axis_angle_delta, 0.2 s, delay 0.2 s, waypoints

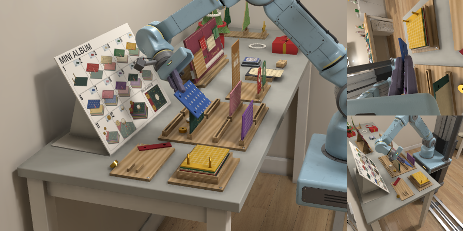R 502 226 169, -60 60 -53, 68 2 -74, 3. Camera 22 1585 683, 32 -87 -38, -94 -34 -2

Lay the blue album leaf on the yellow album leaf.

position: -3.6 7.2 -3.0; rotation: 0.04 1.00 0.03 17.9; gripper: 0.0
